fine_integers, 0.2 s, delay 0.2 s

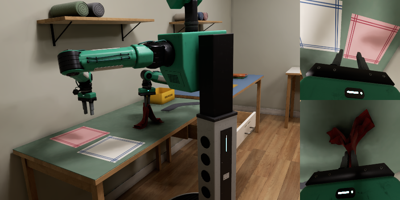R 463 49 924, 2 5 -100, 22 97 5, 8. L 436 481 970, -1 0 -100, 94 34 -1, 44. Base. Camera -1016 1015 1387, 81 -54 -24, -57 -82 -6
46323,4860,92393,3500,31058,738,753,43557,48125,96954,-17950,-25681,87,4433,0,0,0

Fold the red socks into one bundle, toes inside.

47619,9998,100280,3512,31063,1446,654,43564,48110,96962,-17953,-25683,89,4433,10,10,3
